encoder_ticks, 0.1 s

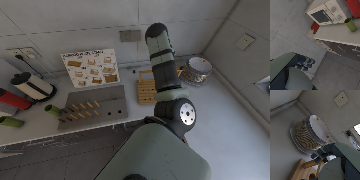R joints 121 32 -45 61 24 -57 71, 329 -704 1036, 0 1 -100, -78 -62 0, 47, tips 13 9 104, 20 69 105, 5 69 105, -8 34 55. L joints 157 -8 -58 121 -31 -10 6, 411 455 1155, 1 0 -100, -82 -58 -1, 81, tips 13 10 103, 18 -89 104, 3 -89 105, -11 -90 102. Torso joints 780. Base. Head -48 56. Camera 101 -54 1501, 37 -41 -83, -74 -67 0
3430,2413,1539,2746,2326,1400,2859,47,13,9,104,20,69,105,5,69,105,-8,34,55,3837,1955,1389,3419,1696,1930,2116,81,13,10,103,18,-89,104,3,-89,105,-11,-90,102,780,0,0,2048,1502,2690

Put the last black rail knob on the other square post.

3433,2387,1555,2777,2300,1465,2824,47,13,10,104,20,69,105,5,69,105,-8,34,55,3837,1955,1390,3420,1696,1930,2116,81,13,10,103,18,-89,104,3,-89,105,-11,-90,102,780,0,0,2048,1504,2690
